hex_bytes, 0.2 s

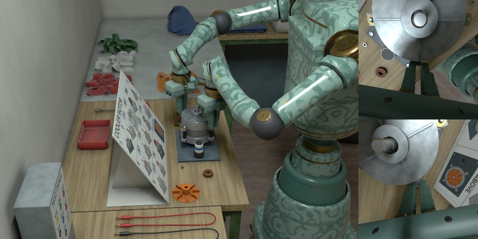R 2 831 1392, 0 100 -1, -81 0 -58, 9. L 112 830 1290, -1 100 0, 82 0 58, 10. Base. Camera 946, 0 53 85, 100 1 0

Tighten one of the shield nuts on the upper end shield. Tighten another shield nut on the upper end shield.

7F97EF80180B807B0BF158037EF7F57F6801AE4EED800800800
